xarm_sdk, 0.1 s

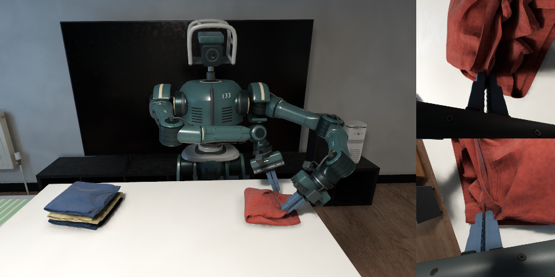R 389 218 897, 28 32 -90, -7 -93 -36, 3. L 518 216 897, -8 -66 -75, 9 74 -66, 5. Base. Camera 1196 -48 1373, -94 3 -33, 3 100 -1
right.set_servo_cartesian([388.6, 218.0, 896.8, -158.4, -13.9, -10.0])
right.set_gripper_position(19)
left.set_servo_cartesian([518.5, 216.0, 897.0, -138.5, 0.1, 173.0])
left.set_gripper_position(42)
base.move(0.0, 0.0, 0.0)

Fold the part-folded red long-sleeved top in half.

right.set_servo_cartesian([389.1, 221.6, 889.8, -158.7, -13.5, -9.9])
right.set_gripper_position(7)
left.set_servo_cartesian([518.5, 218.3, 890.0, -138.2, -0.3, 173.0])
left.set_gripper_position(55)
base.move(-0.2, 0.1, 0.0)
